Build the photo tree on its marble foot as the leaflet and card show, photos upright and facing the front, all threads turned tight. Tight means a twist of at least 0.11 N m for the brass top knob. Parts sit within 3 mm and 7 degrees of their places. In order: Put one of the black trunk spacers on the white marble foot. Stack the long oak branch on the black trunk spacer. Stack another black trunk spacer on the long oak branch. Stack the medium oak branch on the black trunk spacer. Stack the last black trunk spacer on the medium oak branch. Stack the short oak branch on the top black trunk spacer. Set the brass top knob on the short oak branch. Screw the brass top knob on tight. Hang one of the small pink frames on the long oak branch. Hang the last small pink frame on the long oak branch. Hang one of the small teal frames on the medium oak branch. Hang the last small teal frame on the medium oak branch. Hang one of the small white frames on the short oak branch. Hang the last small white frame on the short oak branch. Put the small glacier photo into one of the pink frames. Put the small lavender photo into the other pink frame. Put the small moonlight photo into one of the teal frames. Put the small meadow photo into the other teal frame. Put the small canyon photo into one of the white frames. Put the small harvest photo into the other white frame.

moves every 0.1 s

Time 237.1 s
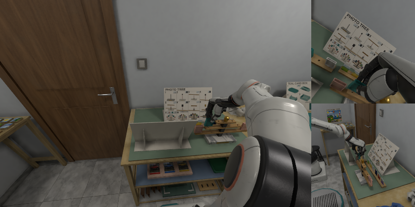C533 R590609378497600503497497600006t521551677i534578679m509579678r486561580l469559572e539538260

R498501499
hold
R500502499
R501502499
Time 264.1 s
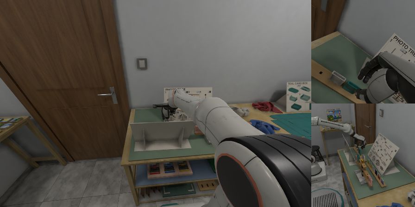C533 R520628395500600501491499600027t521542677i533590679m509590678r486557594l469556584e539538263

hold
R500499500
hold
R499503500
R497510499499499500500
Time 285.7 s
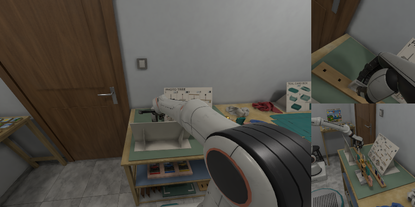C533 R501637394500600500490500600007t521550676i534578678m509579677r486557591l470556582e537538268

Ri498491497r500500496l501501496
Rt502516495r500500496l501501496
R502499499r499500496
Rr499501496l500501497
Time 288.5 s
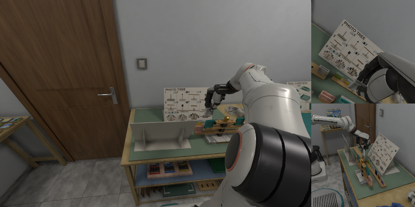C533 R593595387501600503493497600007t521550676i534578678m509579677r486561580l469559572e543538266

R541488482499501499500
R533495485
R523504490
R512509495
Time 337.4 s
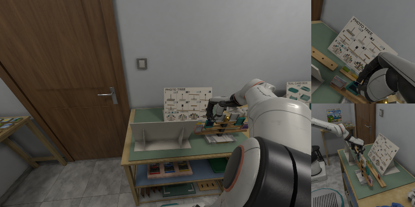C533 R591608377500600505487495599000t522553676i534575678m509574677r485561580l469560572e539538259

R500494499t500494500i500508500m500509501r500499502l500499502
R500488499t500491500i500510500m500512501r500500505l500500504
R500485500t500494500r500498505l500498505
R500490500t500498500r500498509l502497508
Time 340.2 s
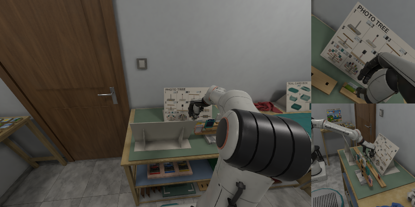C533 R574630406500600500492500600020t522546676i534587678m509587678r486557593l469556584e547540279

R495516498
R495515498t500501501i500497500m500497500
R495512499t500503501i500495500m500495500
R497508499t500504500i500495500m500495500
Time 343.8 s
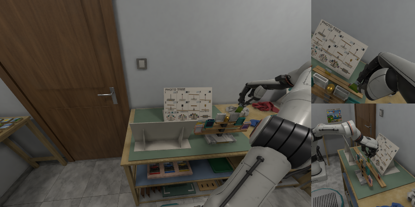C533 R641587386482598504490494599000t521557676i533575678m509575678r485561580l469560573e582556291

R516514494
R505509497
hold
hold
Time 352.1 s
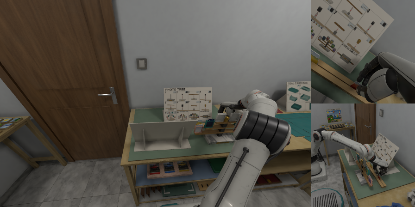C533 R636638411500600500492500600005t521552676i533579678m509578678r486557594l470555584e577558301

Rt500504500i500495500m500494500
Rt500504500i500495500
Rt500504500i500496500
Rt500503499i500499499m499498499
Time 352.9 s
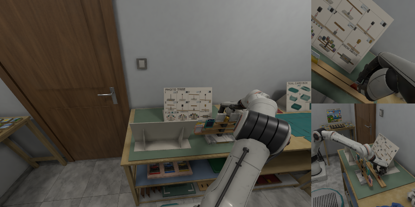C533 R636638411500600500492500600000t522556676i533575677m509574678r486557590l470556580e577558301

R499487499r500500496
R497476498r500501496l500501497
R493467493501500499500r500501496l500501497
R487461488501500498500
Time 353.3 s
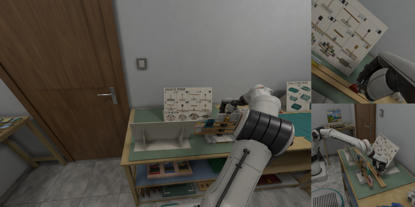C533 R635627409501600501492499600000t522556676i533575678m508573678r486558584l470558576e575556299

R480458482501500497500i498492497r499501496l500501497
R474457478501500496500
R472457477501500496500
R473459477501500496500t501517494r500502498l500501498
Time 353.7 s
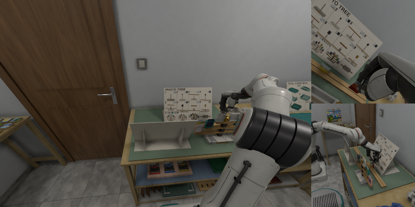C533 R624608400507600504492497600000t521556676i533575678m508573678r486559581l469559574e563546287

R473459476501500496500
R472458476501500496500
R472458476501500496500
R472460477501500497500
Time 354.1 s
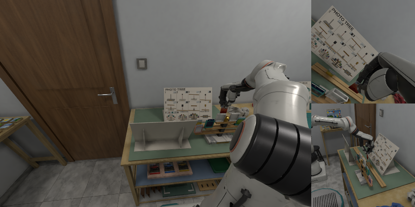C533 R613590390514599507492494600000t521556676i533575678m508573678r486560580l469560572e550539273

R474462477500500497500
R476467479500500498500
R481481484500500499500
R488496489499500500500
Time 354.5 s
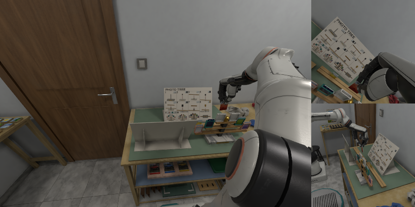C533 R604579382518598509492492599000t521556676i533575678m508573678r486560580l469560572e541538263

R494503495
hold
hold
hold
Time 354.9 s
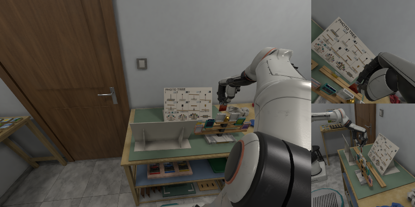C533 R603580381517598508492494599000t521556676i533575678m508573678r486560580l469560572e540538261

hold
hold
hold
R500499500
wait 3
R500500498500499500500
R501501496500498500500
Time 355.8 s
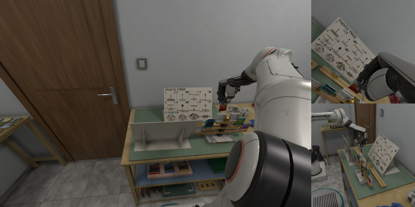C533 R603580381517598508492494599000t521556676i533575678m508573678r486560580l469560572e540538262

R501502495500497500500
R500503495500496500500
R500503495500496500500
R500503495499497500500
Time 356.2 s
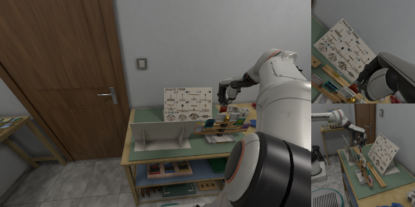C533 R603581379517598509486494599000t521556676i533575678m508573678r486560580l469560572e540538261

R499503497
R498504499
R497504499
R497504499
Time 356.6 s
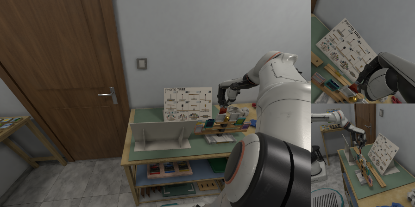C533 R603583378517598508485495599000t521556676i533575678m508573678r486560580l469560572e540538261

R499504500500500502500
R502504500500500504500
R505504500500500505500
R505504500500500506500
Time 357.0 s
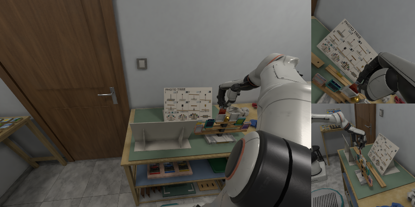C533 R603585378512599508485494599000t521556676i533575678m508573678r486560580l469560572e541538262

R505503500499500506500
R505503499499500506500
R504503500500500505500
R502501500
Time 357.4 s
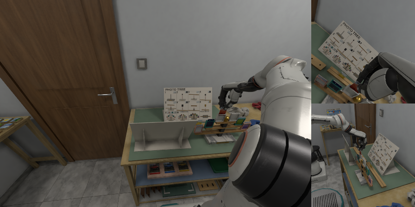C533 R605587378503600507485493599000t521556676i533575678m508573678r486560580l469560572e544538266

hold
hold
R501506500499501501500
R502513500499501503500
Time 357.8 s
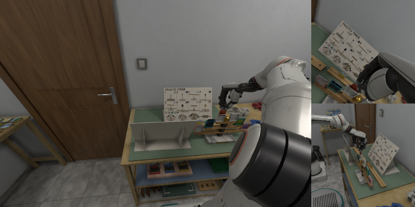C533 R605588379503600507486494599000t521556676i533575678m508573678r486560580l469560572e545538266

R502516500
R500514499
R499512499
R499510500t500516495r499501499
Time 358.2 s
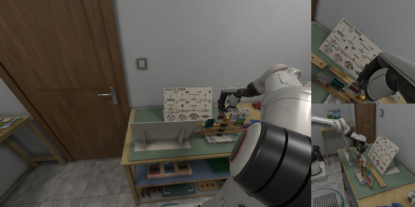C533 R606594378500600506487494599000t521556676i533575678m508573678r486560580l469560572e545538267

R500507500
R500503499
R500502499
hold
hold
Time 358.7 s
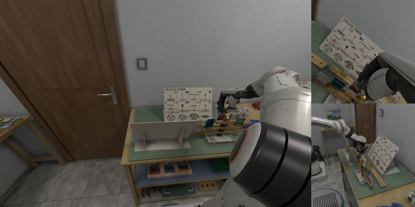C533 R606596379501600507487493599000t521556676i533575678m508573678r485561579l469560572e545538267

Rt500512496i499494498m500494497
R500501499t500504499i500498499m500498499
Rt500499500i500501500m500501500
Rt500499500i500501500m500501500
R499498499t500498500i500502500m500502500
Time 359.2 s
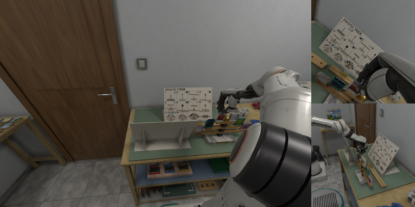C533 R606596379501600507487494599000t521554677i533576678m509574678r485561579l469560572e545538267

R499494499t500498500i500502500m500503500
R500488500t500495500i500506500m500508500r500499502l500499502
R500485500t500492500i500509500m500511500
R500490500t500494500i500508500r500497508l501497507
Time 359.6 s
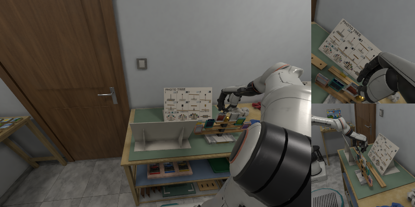C533 R606592379501600506487494599011t521549677i533582678m509582678r485560581l468559573e545538267

Ri500505500r500498506l502496506
Rl501498507
Rr500500503l501499506
R499498500r500500503l500501504
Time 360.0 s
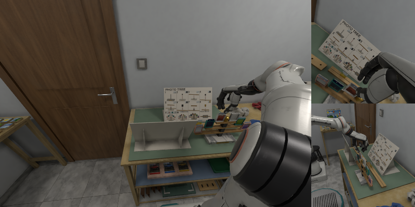C533 R606591379500600506487494599019t521546677i533587678m509587678r486558588l469555582e546538267

R496492507r500500503l501500503
R492485517r500500503
R488482528499501500500r500500503
R485484535
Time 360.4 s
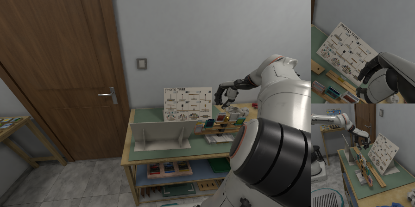C533 R602586386500600506487495599019t521546677i533587678m509587678r486558592l470555585e548539271

R487497530499501500500r500499502
R491512521
R493529517500501500500
R493543516500501500500
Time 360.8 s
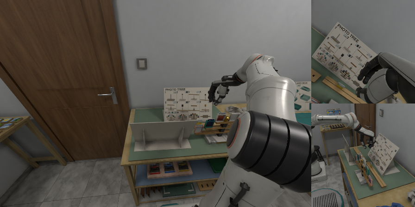C533 R598591397500600503489497599019t521546677i533587678m509587678r486557594l470555585e551540277

R492548516499501500500
R493548515499502500500
R493545513500502500500
R494543511500501500500
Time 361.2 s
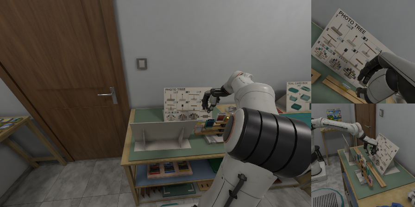C533 R595612404500600500491500600019t521546677i533587678m509587678r486557594l470555585e552541282

R494536508
R495531505501501500500
R496525501
R497519500
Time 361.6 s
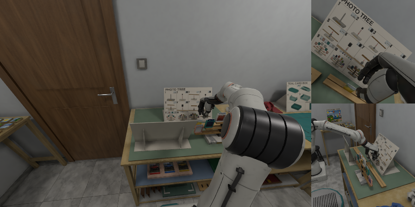C533 R593626407499600500492500600019t521546677i533587678m509587678r486557594l470555585e553543285

R498510499
R499503498500500500500
hold
hold
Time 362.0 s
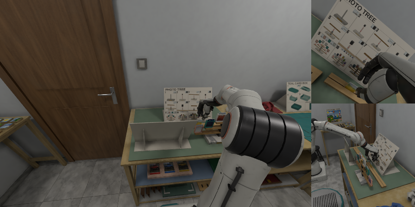C533 R592629407500600500492500600019t521546677i533587678m509587678r486557594l470555585e553543285

R498506499
R497513499
R495516499
R495514499t500503500i500498500m500498500
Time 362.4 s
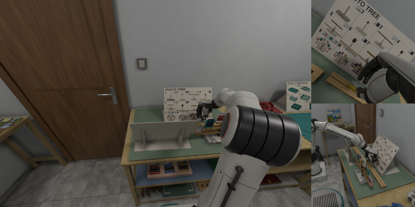C533 R591634407499600500492500600019t521546677i533587678m509587678r486557594l470555585e553543286

R496511499t500505500i500496500m500495500
R497508499
R498503499t500505500i500496500m500495500
Rt500504500i500496500m500495500
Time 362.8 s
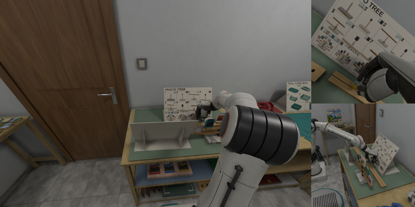C533 R590637407500600500492500600008t521552677i534582678m509581678r486557594l470555585e553543287

R500499499t500504500i500496500m500495500
Rt500504500i500495500m500495500
Rt500504500i500496500m500495500
Rt500504500i500495500
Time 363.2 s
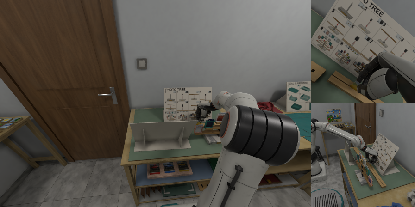C533 R590637407500600500492500600000t521555677i534577678m509575678r486557594l470555585e553543287

Rt500503499i500499500m500499499
Rt501510496i499497498m500496497r500501497l500501497
Rt502517494i498494497m499493496r500500496l501500496
Rt502518494i498493497m499492496r500500496l501501496
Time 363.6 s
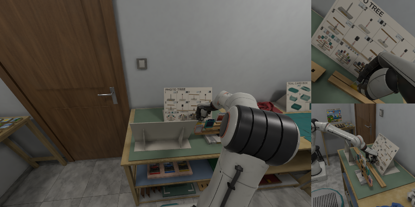C533 R590638407500600500492500600000t521558676i533576677m509575678r486557591l470556582e553543287

R500497499t502517494i498492497m499491496r500500496l501501496
R500488499r500500496
R502476498r500501496l501501497
R508466494r500501496l500501497
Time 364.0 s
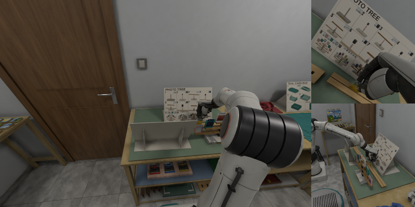C533 R591631407500600500492500600000t521558676i533576678m508575678r486557586l470557578e553543285

R515461490500500501500
R523458485501501503500r500501496l500501497
R529459482501501504500
R532458480501500505500r500501497l500501497
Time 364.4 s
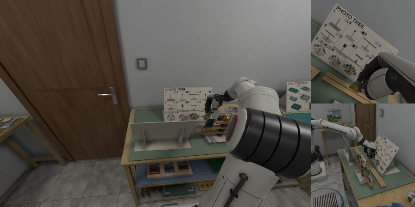C533 R601613400496600502493497600000t521558676i533576678m508575678r486558582l469559574e553542281

R532458480501500505500r499502498
R532459480501500505500
R533459479500500505500
R532460480500500505500t501516494r500502499
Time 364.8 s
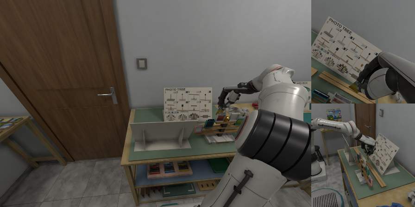C533 R615594392489599504493495600000t521558676i533576678m508575678r485560580l469559573e559543281

R531460481500500505500
R531462481500500505500
R529467482500500504500
R522481485
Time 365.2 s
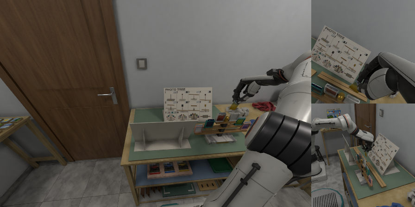C533 R628579384483598506493493600000t521558676i533576677m508575678r486561580l469559572e568547284

R514497490
hold
R501501499
R499499499500500500500
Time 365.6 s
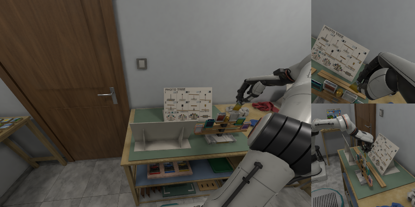C533 R630580383482598505493494600000t521558676i533576677m508575678r486561580l469559572e571548285

R499499499
R499499499
R499500498500499500500
R499502496500498500500
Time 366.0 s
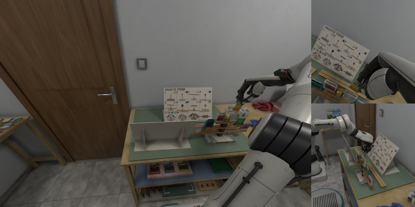C533 R630580382482598505493494600000t521558676i533576677m508575678r486561580l469559572e571548285

R499503494500497500500
R499502494500497500500
R499502495500498501500
R500504497
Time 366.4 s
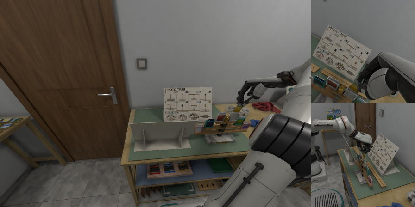C533 R630581380481598504489493599000t521558676i533576677m508575678r486561580l469559572e572548284

R501505499500499500500
R502504499
R502503499
R500503499500500499500
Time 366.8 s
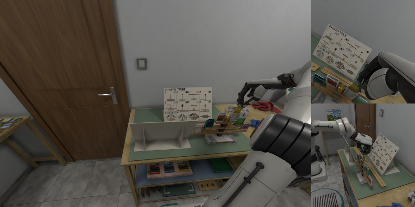C533 R632584380482598504488493599000t521558676i533576677m508575678r486561580l469559572e572548285

R497504499500500496500
R495503499500500494500
R494503499501500494500
R494503499501500494500
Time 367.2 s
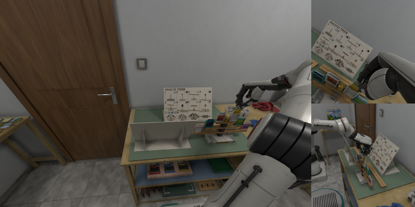C533 R630586380489599505488494599000t521558676i533576677m508575678r486561580l469559572e568546282

R493503499500500494500
R493502499500500495500
R496501499500500497500
hold
